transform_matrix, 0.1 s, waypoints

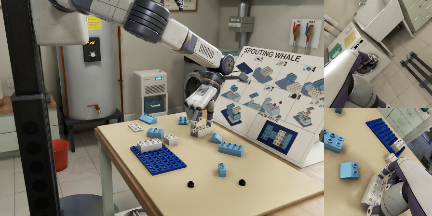R 450 -448 30, 0 0 -100, -88 -47 0, 38, tips 15 10 125, 15 83 126, 7 44 69, -10 41 62, -21 39 56. L 560 255 400, 0 0 -100, -100 0 0, 96, tips 15 12 123, 21 -106 124, 4 -106 125, -13 -107 122, -28 -104 102. Base. Camera 93 -1267 390, 25 92 -31, 96 -27 0
right matrix: 0.473 -0.881 0.001 0.450 -0.881 -0.473 0.001 -0.448 -0.001 -0.001 -1.000 0.030; gripper: 0.038; thumb: 0.015 0.010 0.125; index: 0.015 0.083 0.126; middle: 0.007 0.044 0.069; ring: -0.010 0.041 0.062; little: -0.021 0.039 0.056
left matrix: 0.001 -1.000 0.000 0.560 -1.000 -0.001 0.000 0.255 0.000 0.000 -1.000 0.400; gripper: 0.096; thumb: 0.015 0.012 0.123; index: 0.021 -0.106 0.124; middle: 0.004 -0.106 0.125; ring: -0.013 -0.107 0.122; little: -0.028 -0.104 0.102
base: 0.000 0.000 0.000

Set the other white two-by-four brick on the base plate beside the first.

right matrix: 0.464 -0.886 0.001 0.448 -0.886 -0.464 0.002 -0.448 -0.002 -0.002 -1.000 0.044; gripper: 0.023; thumb: 0.016 0.030 0.123; index: 0.016 0.064 0.124; middle: 0.007 0.044 0.066; ring: -0.010 0.041 0.059; little: -0.021 0.039 0.054
